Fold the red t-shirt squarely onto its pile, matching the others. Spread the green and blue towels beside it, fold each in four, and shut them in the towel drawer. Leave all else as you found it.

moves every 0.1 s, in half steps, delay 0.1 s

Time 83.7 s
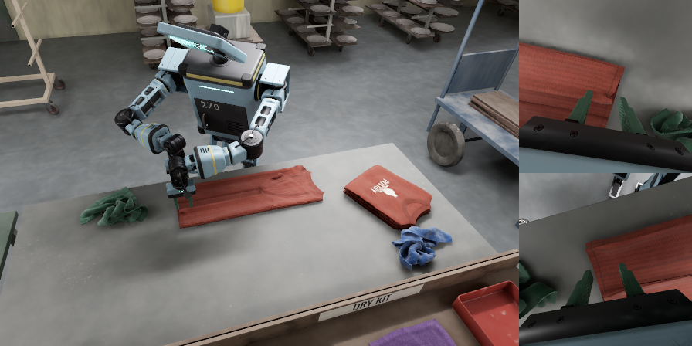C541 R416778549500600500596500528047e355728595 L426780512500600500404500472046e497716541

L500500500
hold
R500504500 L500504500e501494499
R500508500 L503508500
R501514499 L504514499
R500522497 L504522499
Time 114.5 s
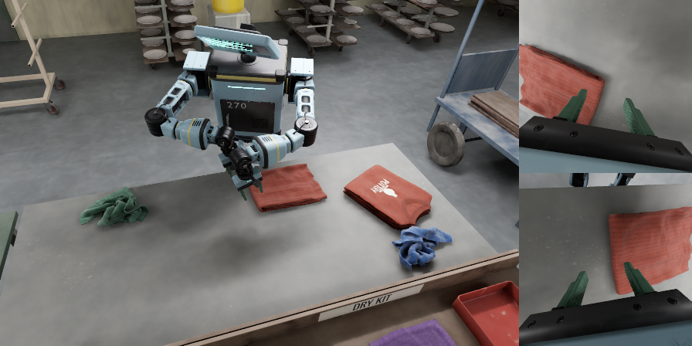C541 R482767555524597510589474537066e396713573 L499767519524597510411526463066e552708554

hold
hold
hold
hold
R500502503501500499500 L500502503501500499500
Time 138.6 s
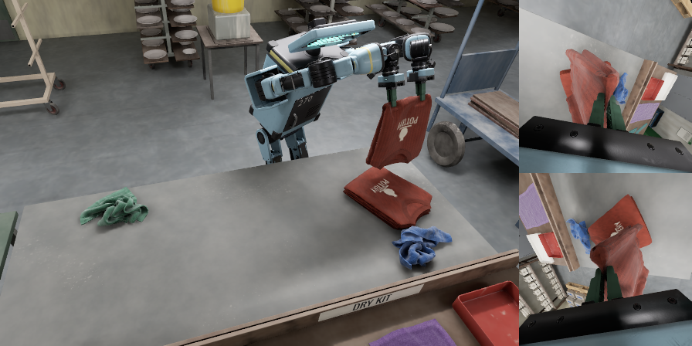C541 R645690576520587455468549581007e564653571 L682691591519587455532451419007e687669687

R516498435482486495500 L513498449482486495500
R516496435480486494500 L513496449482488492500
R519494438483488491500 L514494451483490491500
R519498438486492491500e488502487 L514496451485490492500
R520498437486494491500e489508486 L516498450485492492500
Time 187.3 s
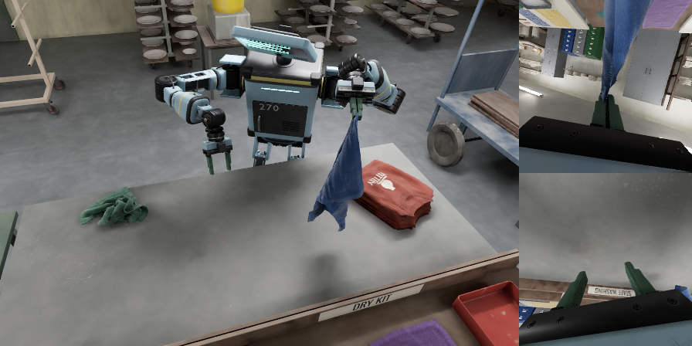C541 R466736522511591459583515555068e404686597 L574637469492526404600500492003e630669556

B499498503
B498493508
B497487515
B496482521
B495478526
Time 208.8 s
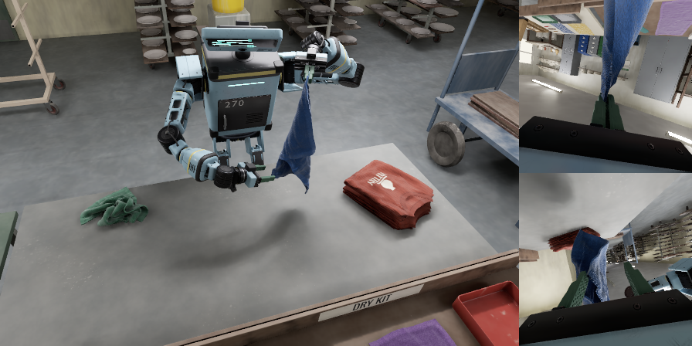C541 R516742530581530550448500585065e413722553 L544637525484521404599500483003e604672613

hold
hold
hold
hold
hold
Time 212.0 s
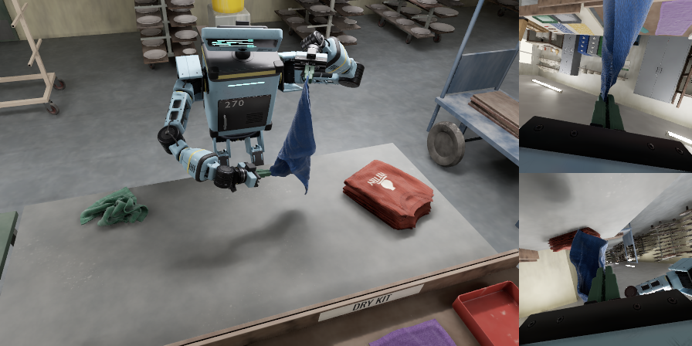C541 R516742530581530550448500585003e413722553 L544637525484521404599500483003e604672613

R495496494494504503500 L507502499501494504500
R490492490490504504500 L511506498504490507500
R486490485487506507500 L516510496507486510500
R482486481484508507500 L521510496508484514500
R479486478480510508500 L524514496509480516500
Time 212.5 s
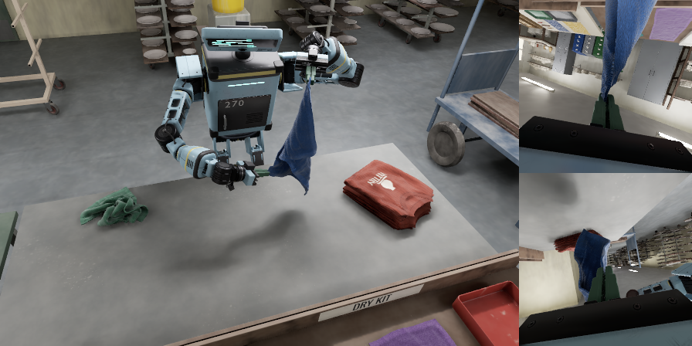C541 R514741527582538544451505587003e408718552 L547639524491524403599507492003e604671612

R478484477480510508500 L523516495509478516500
R478482477480510508500 L523516495509478516500e494492497
R480482475481510509500e473464498 L526518495511478517500e494492497
R481480477481510509500 L526520495511478517500e494494497
R480478475478510509500 L524520494509478516500
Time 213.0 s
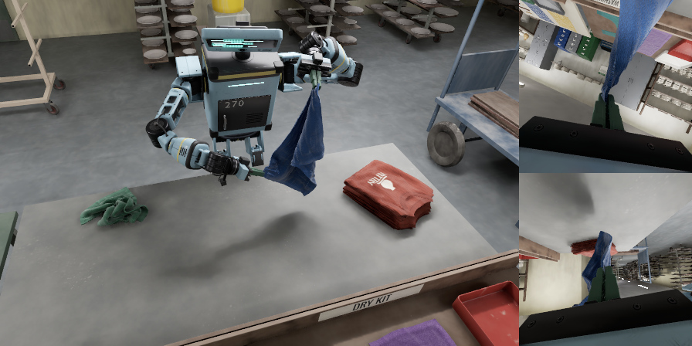C541 R508736521581551528459517589003e401709552 L553643523505533406597522513003e602670611

R480482475478510509500 L521522494509478516500
R480482475480510508500 L520524495509478516500
R481478474480510508500 L521522494509478516500
R481480474481510509500 L523522495509478516500
R481478474481510509500 L523524495509478516500
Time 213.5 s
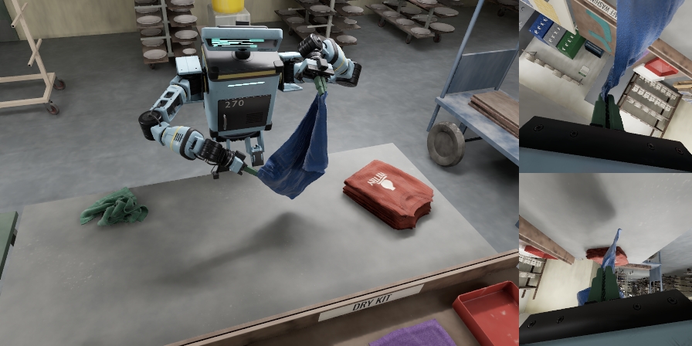C541 R502730514578563507465532588003e396701553 L560650521520544412586534537003e600670609

R480478475480510508500 L521526494509478516500
R480478475478508509500 L519526493509478516500
R481476474478508509500 L519526493511478517500
R481476474481510509500 L519524493508478517500
R481476474483512511500e494464503 L519526493502478517500
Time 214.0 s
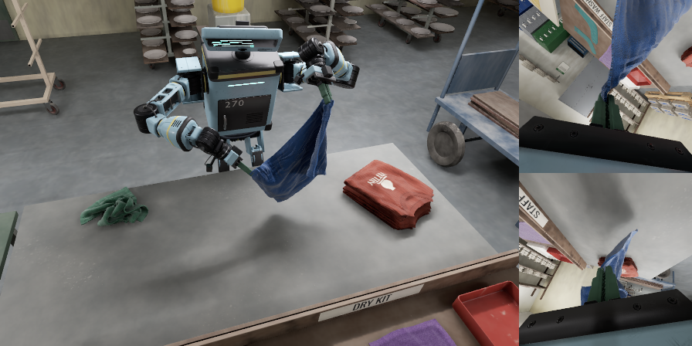C541 R496724507571569488470546584003e392694554 L566657519529555422571542557003e596671605

R481474474486514511500e493462504 L519526493499478517500
R481474474487514512500 L517526492498478518500
R481476474487514512500 L517528489495478518500
R481474474487514512500 L517528489494478517500e501510499
R481474474487514512500 L516532491494478517500
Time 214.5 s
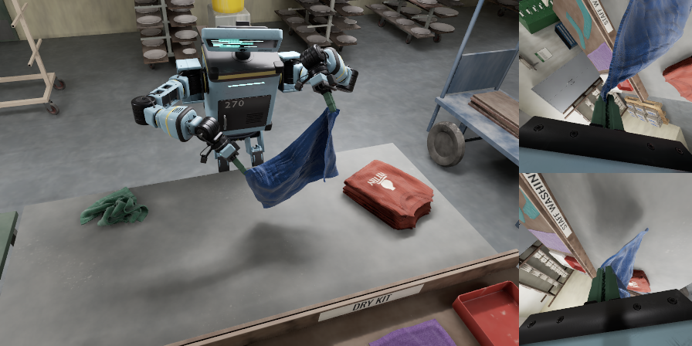C541 R491718500562574472474552581003e392685555 L570664517535559427552553567003e596674604

R481472471487514512500 L517530492494478517500
R480476472487514512500 L517536489495480518500
R481470471485514514500 L516534488494478520500
R481470474487514512500 L514536489495478518500
R481472474487514512500 L514538489495478518500
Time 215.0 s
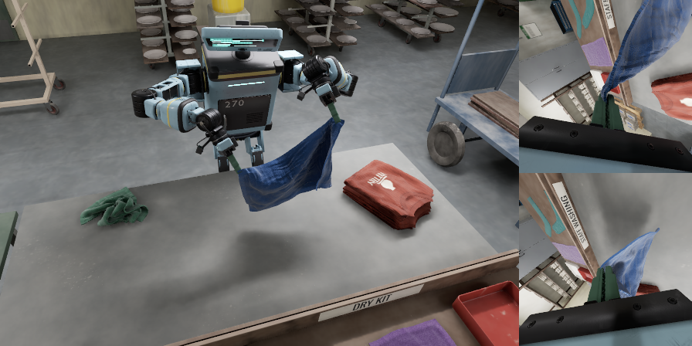C541 R486711493548576456478559578003e394677555 L575674514539561432527563572003e596680602

R481470471487514512500 L516538488494478517500
R481470471487514512500 L516538488494478517500
R481468471487514512500 L516540488495480518500
R482468473487514512500 L514542489495478518500
R482466473486514511500e517472503 L514542489494478517500e499518496
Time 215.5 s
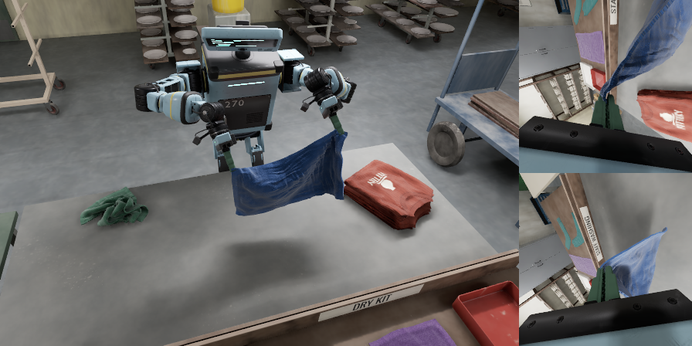C541 R481702485532574441480566573003e398671555 L579684511542565437501569572003e595687600

R484472474487512512500 L512538489494480517500
R488474478488510511500 L510532490495484515500
R492482486493508507500 L506522492498490510500
R493488490494506503500 L503514494498494504500
L501506499499496501500
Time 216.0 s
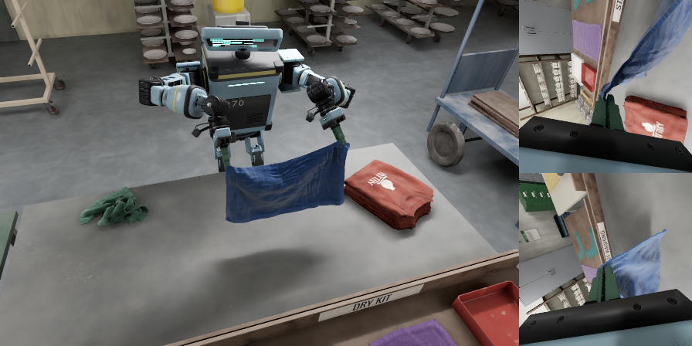C541 R477696479519571432481571568003e401667556 L581693508543568441482570569003e594690599

hold
hold
hold
hold
hold
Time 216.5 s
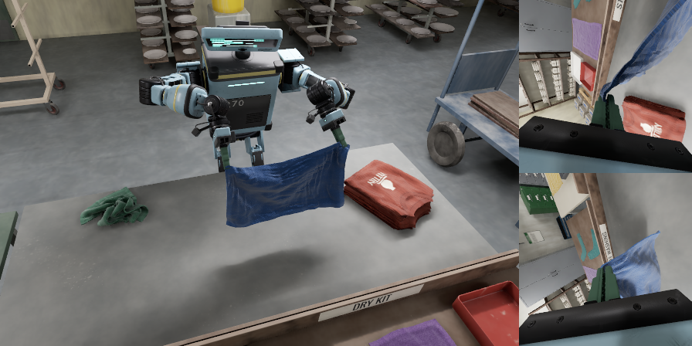C541 R477696479519570431482571568003e401667556 L582694508543568441481571568003e594691599

hold
hold
hold
hold
hold
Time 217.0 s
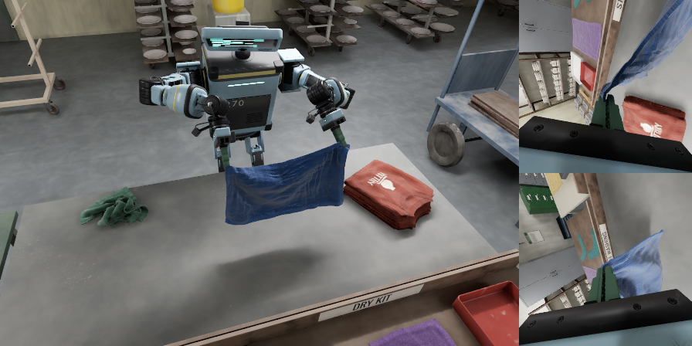C541 R477696479519570431482571568003e401667556 L582694508543568441482571568003e594691599

hold
hold
hold
hold
hold
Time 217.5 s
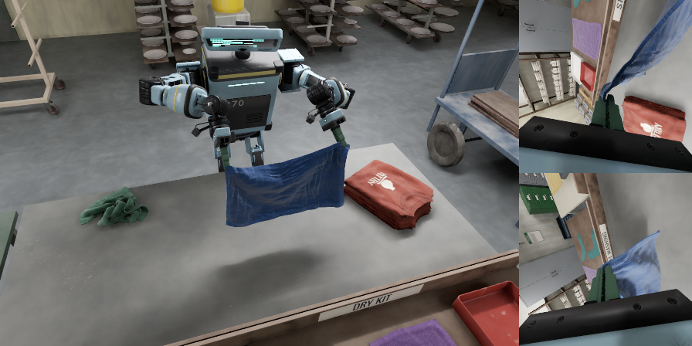C541 R477696479519570431482571568003e401667556 L582694508543568441482571568003e594691599

hold
hold
hold
hold
R500502494 L502502496
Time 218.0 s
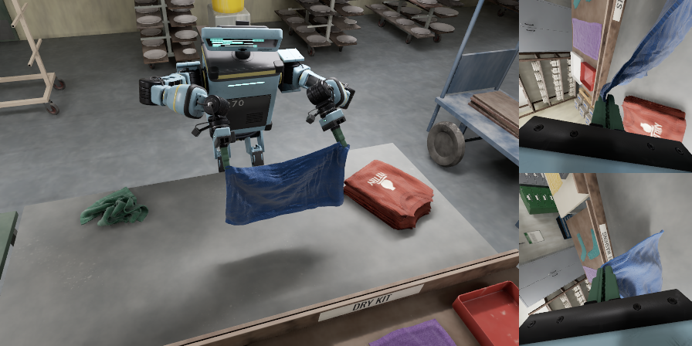C541 R477696479519570431482571568003e401667556 L582694508543568441482571568003e594691599

R502504487 L505508487
R504512475 L509516475
R505518465 L512524466
R506528459 L517534462
R506534459 L517544462
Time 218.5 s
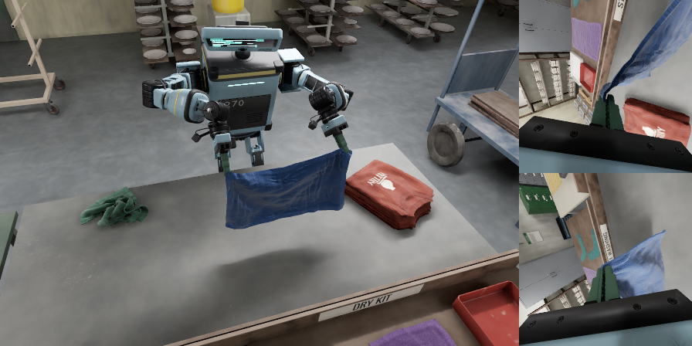C541 R478700472519571432482571568003e406670554 L584699501543568441481571568003e592693597

R504544469 L514550471
R503550480 L509556480499500501500e503522500
R499554496e496518496 L503558497
R495558510e487514498 L500558511
R492552521500498500500 L496554523
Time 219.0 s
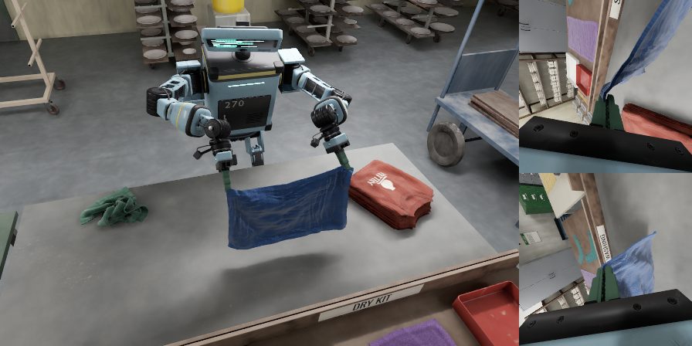C541 R478713468519570431482571568003e407676552 L586714498543568441481571568003e593699598

R491558528 L493558528
R490552534 L490552534501500501500
R490544539 L487544539
R486542546501500501500 L489542546
R486540549503500500500 L487540548503498500500
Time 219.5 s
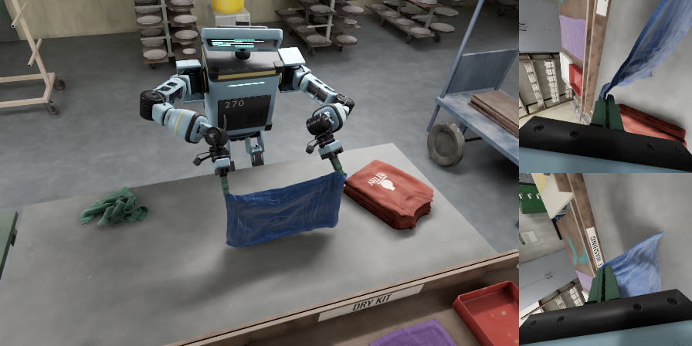C541 R475728479519571432481570568003e399681553 L583729509543569441481571568003e599709604

R486536549 L486538549
R486538549e474506508 L486538549e522518526
R487540548501500501500 L487540548501500501500
R489540546 L487540545503500503500
R487542545503500500500 L489542544
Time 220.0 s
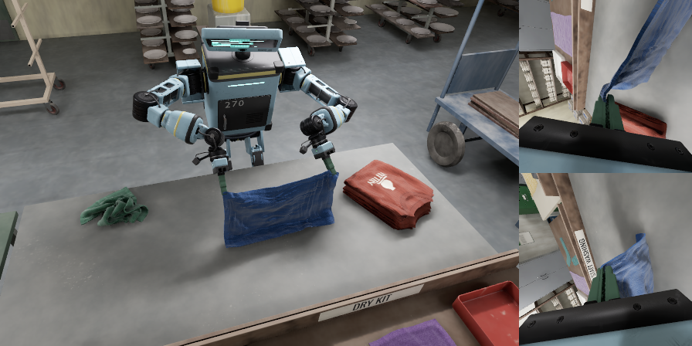C541 R472738491518572433481570569003e391684555 L580738521543570442481569569003e605715611

R487544545 L487542545
R487542545 L487542545503500500500
R487542545501500501500 L487542545e511516523
R489542544 L489544544e511514523
R489542544503500500500 L489544544501498501500
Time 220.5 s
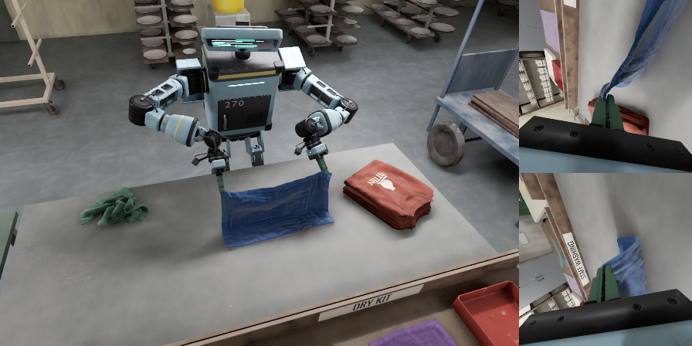C541 R468749503518573434480569570003e386689556 L577750533543570443481569570003e608721618

R487544545 L487544545
R487542545e489516505 L487542545501500501500
R487542545501500501500 L487544545503500500500
R487542545 L487542545
R487544545 L487542545
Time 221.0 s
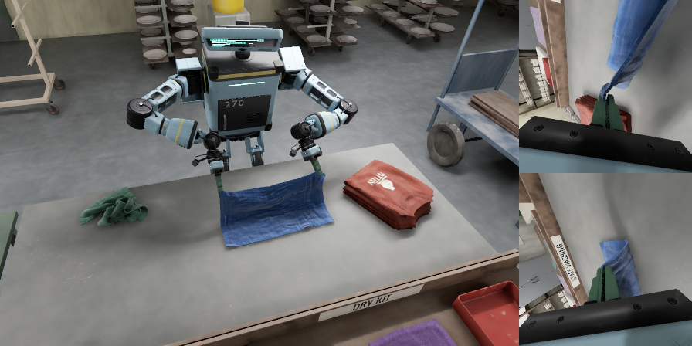C541 R465762517517574435480567571003e383695558 L573763547542571444480567571003e610727625

R487542545501500499500 L487542545501500501500e501538530
R486542546 L487544545e493552537
R489542546 L487542545e487558542
R487540545 L489540544e484556545
R487542545 L487542545e483554546
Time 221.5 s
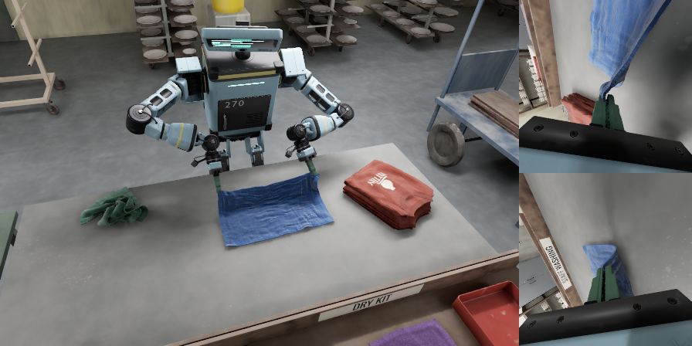C541 R461773528518574436480567572003e381703560 L570773558542572445480567572003e608740636

R487540545 L486540543e480552549
R487540545 L486540543e477550552
R487542548 L486542546e478548556
R487542548 L489540546e477544557
R487540548497500500500 L487540545e474542563
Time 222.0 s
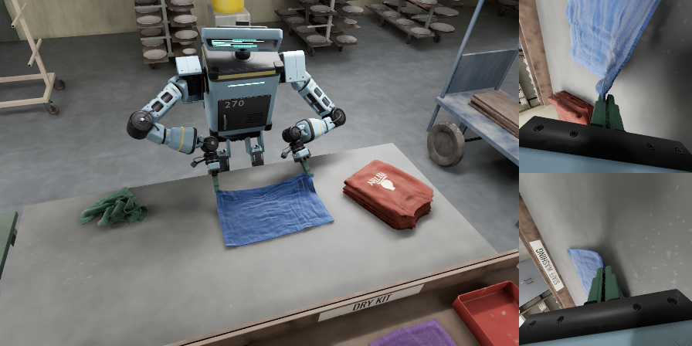C541 R458784540518574435480567572003e380711561 L567785570542572445480567572003e602753650

R487538545496500498500 L487540545497500500500e471538566
R489534541 L487536542496500498500e474530563
R490530536497500500500 L490530536496500498500e479522553
R494520525 L494518522e483514538
R495514515499500499500 L495514515e485510525
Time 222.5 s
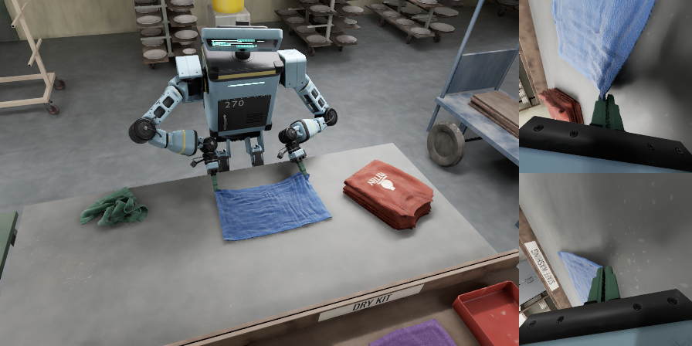C541 R455793551518572433481569570003e380720564 L564793581542570443481569570003e596760666

hold
L499504501500498500500
R500500500 L500500500
hold
hold
hold
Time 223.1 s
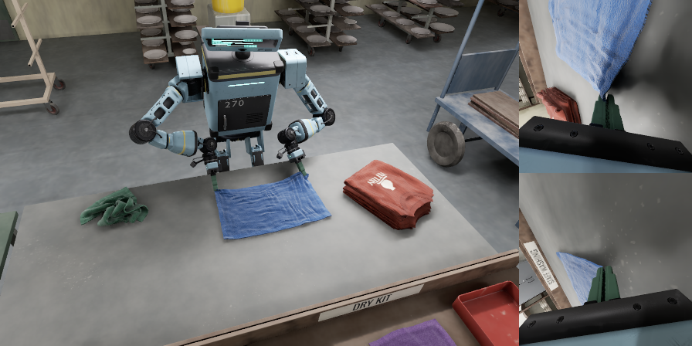C541 R455793551518572433481569570003e380720564 L563794581543570443481569570003e595761667

R500500500
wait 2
R500500500500500500510 L500500500500500500510
R500500500500500500507 L500500500500500500506e494506508
Le493508510
R500498500499500501497
hold
R500500500500500500505
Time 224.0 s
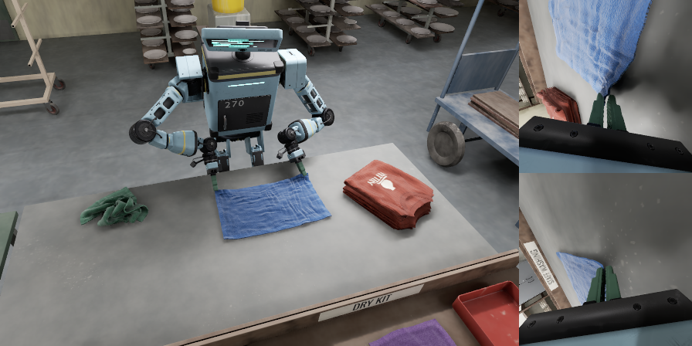C541 R455793551518572433481569569005e380720564 L563794581543570443481569570007e594762668

hold
hold
R500500500500500500508 L500498500500500500509
R500498500 Le494504508
R489496497500500500508 L513496502500500500511
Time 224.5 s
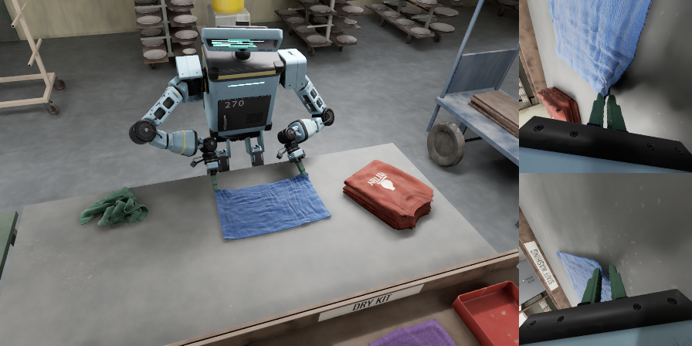C541 R455793551518572433481569569017e380720564 L564794581543570443481569570016e593763668

R464494490e455488526 L534494510
R452488484501502499507e438482536 L546488511501504501508
R458478479507506496500 L542480507507510502500
R475466474511508495506 L533468494513514502505
R488456464514510495500 L528456480516516502500
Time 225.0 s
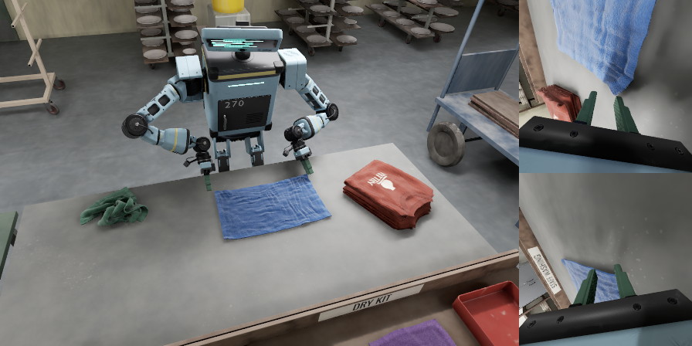C541 R445788547518575436485566573038e368714571 L573789582539573444484565574037e603754671

R498450460517512495506 L521450470517518503506
R501448463517512495500 L517448468517520503500
R499450473514514495500 L511448471517522501503
R498452483514518495500 L507452472514524498500
R497456491514522495504 L505458473514526495500e521468464
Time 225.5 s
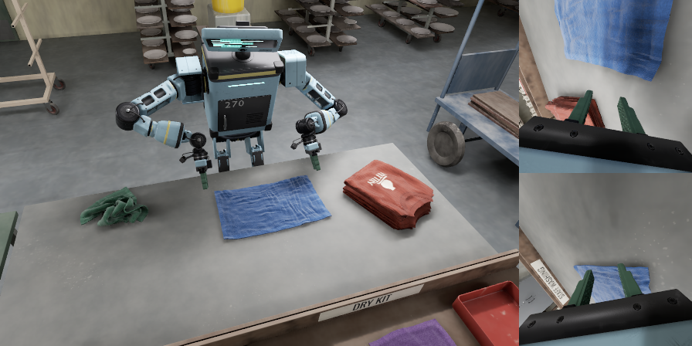C541 R445776539515582445497556583044e365703571 L577776575528581449498554584046e610746661

R499460493513522496500 L505460476513528493500e521468467
R500460494513522496500 L505458476513530493503
R499462496513522496500 L504462477513530493500
R497460494511522495504 L505458476510528493500
R497462497511522495500e504476496 L504462477510528493500
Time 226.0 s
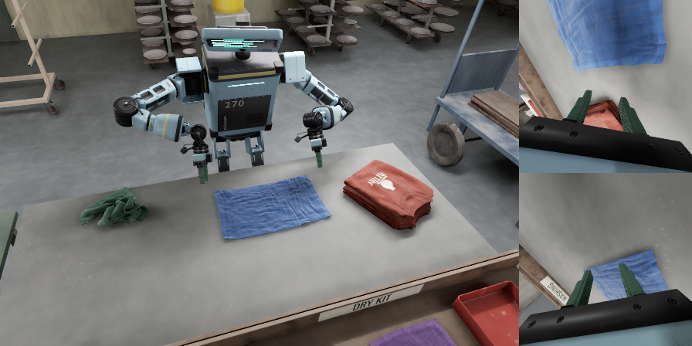C541 R445764538508588453517545588052e366698570 L578765568519586452525543587049e614739652

R497462497511522495500 L504464477513530493504
R499464496513522496500 L501464477513530493500
R499466496513522496503 L499464479512528492500
R499466499511522495500 L499464479512528492500
R499466499511522495500 L498466480513530493504
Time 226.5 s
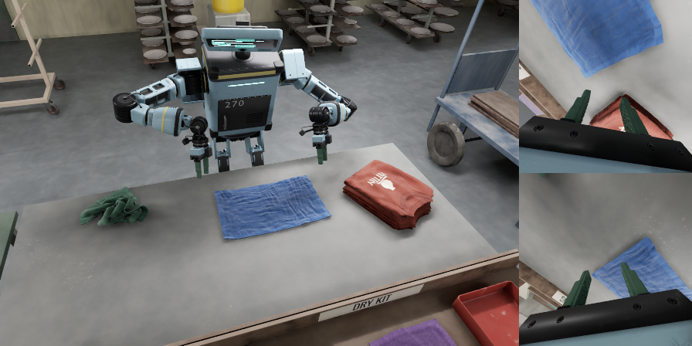C541 R444754537503593462538534586055e367693569 L579755562513589457551531580053e614733642

R499468499513522496500 L496468481511530495500
R499470499513522496504 L496470481510528493500
R500472500511522495500 L495470483512528492500e500472465
R500472500511522495500 L492472483513528493503e502460465
R500474500511522495500 L492474483513530493500e504456469
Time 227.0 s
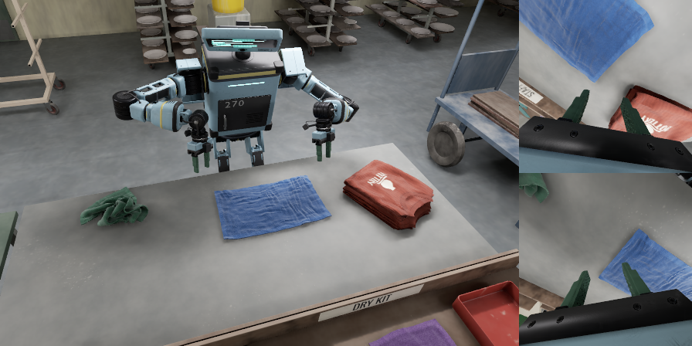C541 R444746537501596473557522579059e368689568 L577746557508593465573518565060e614726633

R500476500513522496504 L491476484512530492500e502458470
R499478501513520496500 L488478487510528493500e501458469
R499480501511522495500 L485478487511528495504e499458470
R499482501511522495500 L483480488513528493500e494460470
R501484501511520495503 L482482490512528492500e494460473
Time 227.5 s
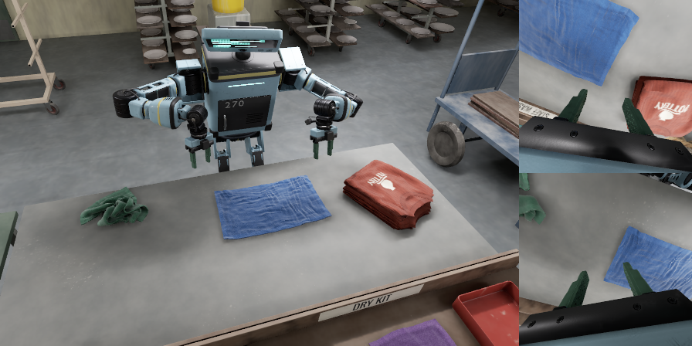C541 R444740538501599484573510568063e369687568 L574740553505596474590507544064e614714624

R501490501510518496500 L483490491510524493500e495464477
R501494501509514497500 L486492494507518496500e495474483
R500494500506510497500 L490492495504512499500e495486489
L496498498503508500500
R500500500
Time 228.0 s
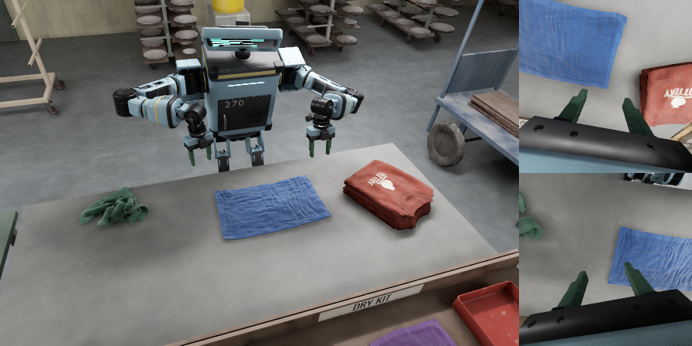C541 R444737538502600491581503558066e370686567 L570737551506598480596500527064e613708620

hold
hold
hold
B500499501
B500497501
B499495500
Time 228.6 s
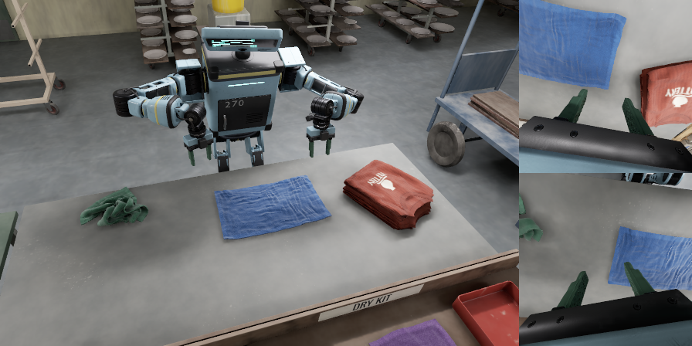C541 R444737538502600491581503558066e369686567 L570737551505598480596500527064e612708620

B498493499
R499500501 B498491500
B498489500
L499500499 B498486500
B498484500
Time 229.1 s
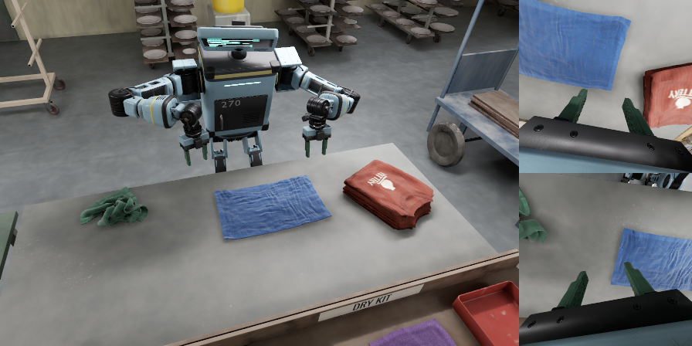C541 R437737537502600491581503558066e364686567 L564737551505598480596500526064e607708620

B497482500
B496480500
B496478500
B496476500
B496475500
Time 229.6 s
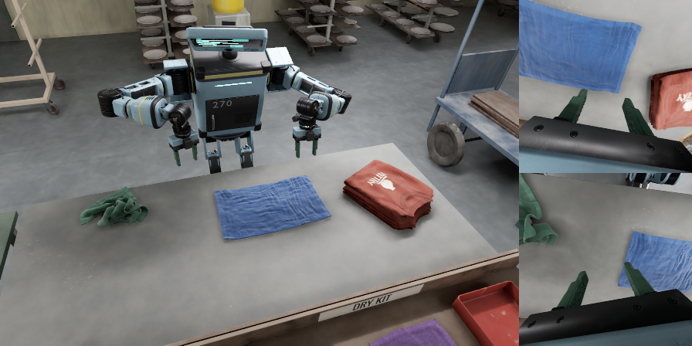C541 R425737536502600491581503558066e352686565 L551737549505598480596500526064e595708618

B495473500
B495471500
B495469500
B495468500
B494467500
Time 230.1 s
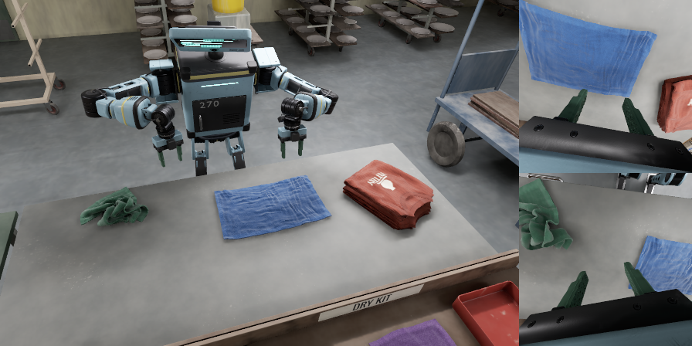C541 R410737535502600491581503558066e336686564 L536737548505598480596500526064e579708617

B494465500
B494464500
B494463500
B493462500
B493462501
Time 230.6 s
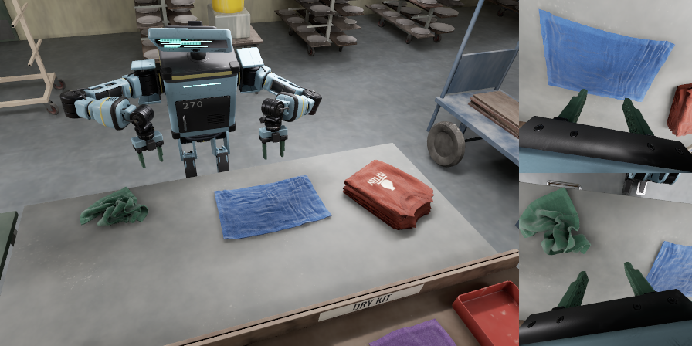C541 R390737533502600491581503558066e316686562 L516737546505598480596500526064e559708615

B493461501
B493461500
B493460500
B494460500
B494460500
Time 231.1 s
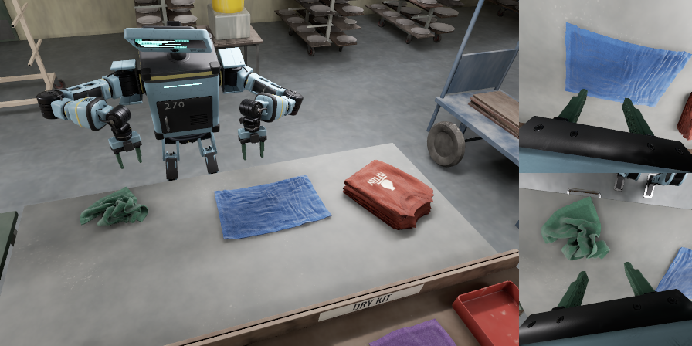C541 R368737531502600491581503558066e294686559 L494737544505598480596500527064e537708613

B493461500
B493461500
B493461500
B493461500
B493461500
